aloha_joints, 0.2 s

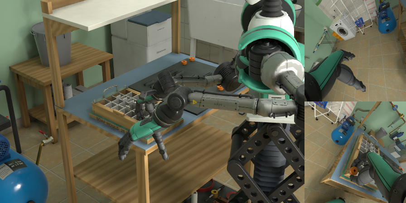R joints 25 5 -49 98 -16 -103 76, 451 -22 897, 0 1 -100, 83 -56 0, 26, tips 13 25 124, 24 67 125, 6 66 125, -9 40 61, -21 40 55. L joints 88 119 -90 129 82 -50 13, 336 451 1068, 0 0 -100, -100 0 0, 96, tips 15 12 123, 21 -106 124, 4 -106 125, -13 -107 122, -28 -104 102. Torso joints 352. Base. Camera 46 1548 1833, 21 -86 -47, -98 -22 -3
[1.540, 2.081, -1.563, 2.250, 1.432, -0.875, 0.222, 1.00, 0.015, 0.012, 0.123, 0.021, -0.106, 0.124, 0.004, -0.106, 0.125, -0.013, -0.107, 0.122, -0.028, -0.104, 0.102, 0.437, 0.093, -0.848, 1.708, -0.278, -1.791, 1.331, 0.27, 0.013, 0.025, 0.124, 0.024, 0.067, 0.125, 0.006, 0.066, 0.125, -0.009, 0.040, 0.061, -0.021, 0.040, 0.055, 0.352, 0.000, 0.000, 0.000]

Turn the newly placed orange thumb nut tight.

[1.539, 2.080, -1.563, 2.251, 1.432, -0.876, 0.223, 1.00, 0.015, 0.012, 0.123, 0.021, -0.106, 0.124, 0.004, -0.106, 0.125, -0.013, -0.107, 0.122, -0.028, -0.104, 0.102, 0.431, 0.289, -0.859, 1.853, -0.031, -1.518, 0.966, 0.30, 0.014, 0.024, 0.124, 0.024, 0.069, 0.125, 0.006, 0.067, 0.125, -0.010, 0.041, 0.061, -0.021, 0.040, 0.054, 0.352, 0.000, 0.000, 0.000]
